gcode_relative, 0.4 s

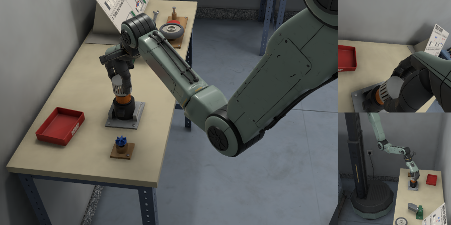R 523 -434 969, 0 0 -100, 59 -81 0, 49, tips 19 21 149, 30 89 149, 6 89 150, -13 51 67. Camera 253 468 1657, 10 -74 -66, -99 -11 -3

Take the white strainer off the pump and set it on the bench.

G91 G1 X-1.0 Y-11.5 Z3.1 A0.0 B0.0 C-1.5 S34.4
